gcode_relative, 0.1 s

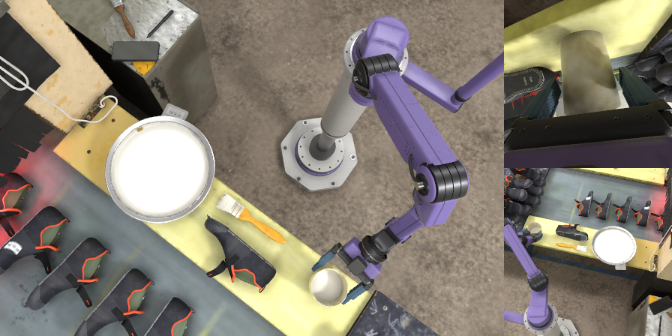R 523 243 69, 82 -17 -54, 20 98 0, 94. Camera 598 60 1108, -18 -14 -97, -60 80 -1

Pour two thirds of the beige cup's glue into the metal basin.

G91 G1 X5.2 Y-0.8 Z-3.2
